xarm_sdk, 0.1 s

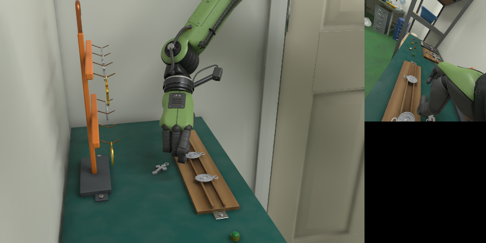R 322 -585 41, 9 6 -99, 95 30 11, 21, tips 17 22 107, 17 72 108, 6 43 74, -10 40 66. Camera 980 -296 438, -84 -37 -40, -41 91 0
arm.set_servo_cartesian([322.0, -585.1, 40.7, 173.7, -1.8, 108.1])
arm.set_gripper_position(186)
arm.move_thumb(16.8, 21.7, 106.6)
arm.move_index(16.6, 72.0, 108.0)
arm.move_middle(6.0, 43.5, 74.4)
arm.move_ring(-9.9, 40.3, 65.7)

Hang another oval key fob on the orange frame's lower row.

arm.set_servo_cartesian([299.3, -588.1, 44.4, 174.3, -0.9, 117.5])
arm.set_gripper_position(188)
arm.move_thumb(16.8, 21.6, 106.6)
arm.move_index(16.4, 72.0, 108.0)
arm.move_middle(5.7, 43.7, 74.0)
arm.move_ring(-9.9, 40.6, 65.9)
